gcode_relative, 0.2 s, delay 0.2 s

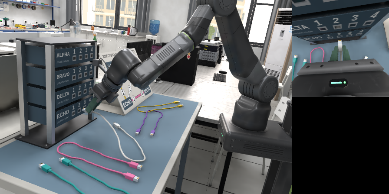R 686 297 102, 55 -10 -83, -19 -98 -1, 13. Camera 374 1061 414, 15 -94 -29, -98 -18 11

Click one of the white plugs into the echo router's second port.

G91 G1 X0.7 Y-0.4 Z-0.8 A0.0 B0.0 C0.0 S0.1
